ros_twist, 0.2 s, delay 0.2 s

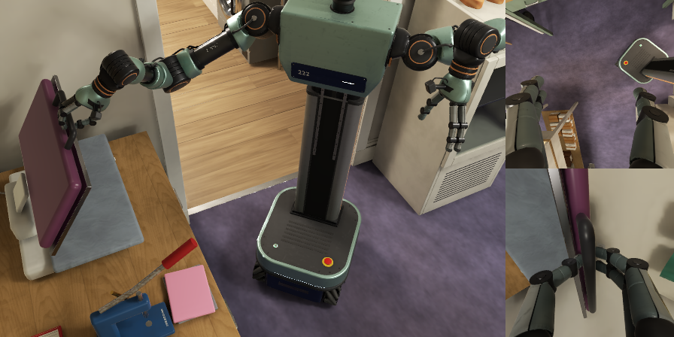R 561 -614 406, 37 -62 -69, 50 -50 71, 11, tips 0 -15 145, 12 13 146, -12 13 146. L 328 323 487, 25 -6 -97, -82 -54 -18, 126, tips 0 75 145, 12 -74 147, -12 -74 147. Camera 1323 197 1301, -64 -23 -73, -35 94 1

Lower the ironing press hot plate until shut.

right_twist: {linear: {x: -0.052, y: 0.052, z: -0.072}, angular: {x: -0.04, y: -0.05, z: -0.01}}
right_gripper: {position: 0.000}
right_thumb: {thumb_x: 0.000, thumb_y: 0.005, thumb_z: -0.003}
right_index: {index_x: 0.000, index_y: -0.011, index_z: -0.003}
right_middle: {middle_x: 0.000, middle_y: -0.015, middle_z: -0.007}
left_twist: {linear: {x: 0.004, y: -0.005, z: 0.000}, angular: {x: 0.00, y: 0.00, z: 0.00}}
left_gripper: {position: 0.126}
left_thumb: {thumb_x: 0.000, thumb_y: 0.000, thumb_z: 0.000}
left_index: {index_x: 0.000, index_y: 0.000, index_z: 0.000}
left_middle: {middle_x: 0.000, middle_y: 0.000, middle_z: 0.000}
